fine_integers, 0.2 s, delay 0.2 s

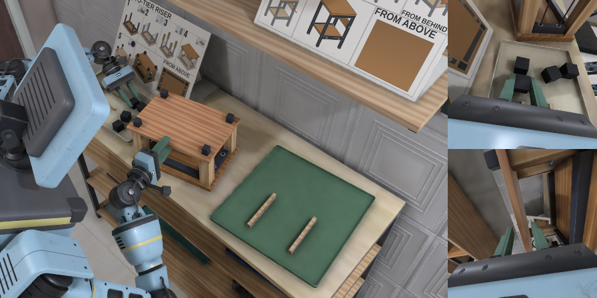R 516 57 144, 87 50 1, 1 1 -100, 36. L 556 409 27, 18 -77 -62, -98 -22 -1, 28. Base. Camera 157 -818 1158, 36 56 -74, 85 -53 1
51602,5672,14397,-14013,8101,-8205,3579,55552,40946,2659,18867,-15233,9278,2835,0,0,0

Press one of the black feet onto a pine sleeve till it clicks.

47432,3254,14402,-14008,8109,-8210,3579,55516,40994,2688,18879,-15235,9280,0,9,9,0
